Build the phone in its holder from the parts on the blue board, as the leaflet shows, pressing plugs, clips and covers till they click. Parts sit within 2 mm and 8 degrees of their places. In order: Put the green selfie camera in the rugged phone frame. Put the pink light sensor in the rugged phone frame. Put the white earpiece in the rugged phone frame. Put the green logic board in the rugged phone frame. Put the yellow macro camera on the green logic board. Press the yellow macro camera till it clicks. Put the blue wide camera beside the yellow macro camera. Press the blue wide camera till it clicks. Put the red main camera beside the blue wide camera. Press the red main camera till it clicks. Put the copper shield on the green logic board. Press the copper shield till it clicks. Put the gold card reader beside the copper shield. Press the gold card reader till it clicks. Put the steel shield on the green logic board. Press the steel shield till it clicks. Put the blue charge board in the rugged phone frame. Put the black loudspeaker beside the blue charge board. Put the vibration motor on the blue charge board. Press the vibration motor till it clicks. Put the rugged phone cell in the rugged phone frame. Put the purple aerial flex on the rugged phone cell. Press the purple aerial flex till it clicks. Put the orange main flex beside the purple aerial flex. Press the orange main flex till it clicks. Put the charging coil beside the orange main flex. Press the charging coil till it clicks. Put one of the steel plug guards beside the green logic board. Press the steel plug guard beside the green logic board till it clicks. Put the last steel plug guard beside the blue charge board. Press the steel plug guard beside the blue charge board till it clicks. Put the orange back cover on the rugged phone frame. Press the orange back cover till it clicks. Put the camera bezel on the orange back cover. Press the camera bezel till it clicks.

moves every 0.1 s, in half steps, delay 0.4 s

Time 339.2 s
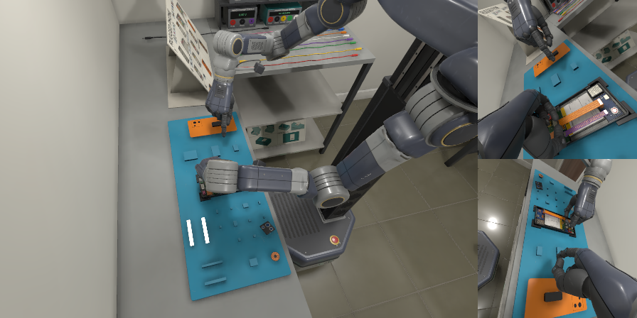C554 R497661406505598518475519405000t533578594i529610621m505540564r490537559l478538555e541636477 L492672349501600495532495405001t517465606i518443608m506456568r490459561l478460555e567647334

hold
L500500500
hold
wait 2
L502506499498498501500
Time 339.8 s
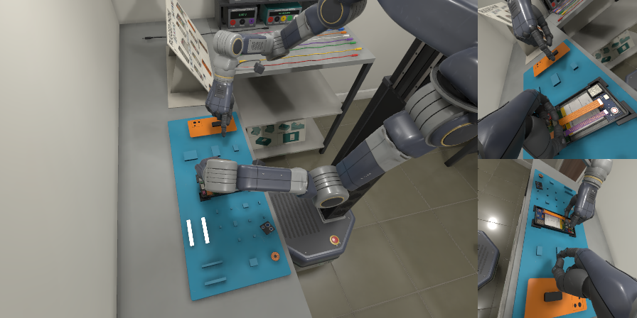C554 R497661406505598518475519405000t533578594i529610621m505540564r490537559l478538555e541636477 L492672349502600495532495405001t517465606i518443608m506456568r490459561l478460555e566647334

L502512499498496501500
L502514499496496502500
L500514500496496502500
L500510500
L502506499
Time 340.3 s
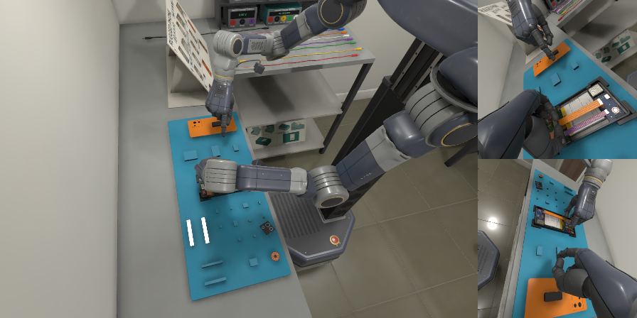C554 R497661406505598518475519405000t533578594i529610621m505540564r490537559l478538555e541636477 L492673349501600494532494406001t517465606i518443608m506456568r490459561l478460555e567647334

L502502499500498500500
L502500499
hold
hold
